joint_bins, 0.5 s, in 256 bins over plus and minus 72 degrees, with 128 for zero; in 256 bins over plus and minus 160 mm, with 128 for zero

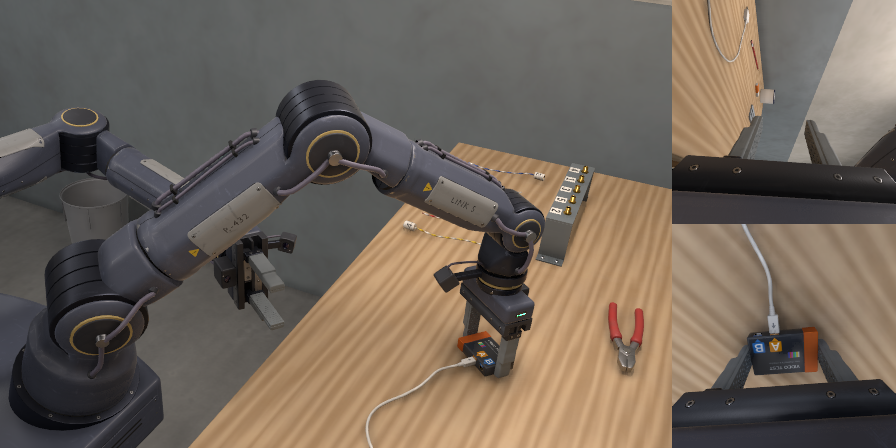R joints 42 36 -8 68 -10 61 -4, 406 -614 14, 0 0 -100, 65 76 0, 74. L joints -13 93 59 85 22 31 -23, 219 -358 127, -59 -80 -1, -1 0 100, 51. Torso joints 428. Camera -456 -742 689, 80 35 -49, 43 -90 5

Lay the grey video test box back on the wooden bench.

127 126 128 126 128 132 128 216 128 128 128 128 128 128 128 117 128
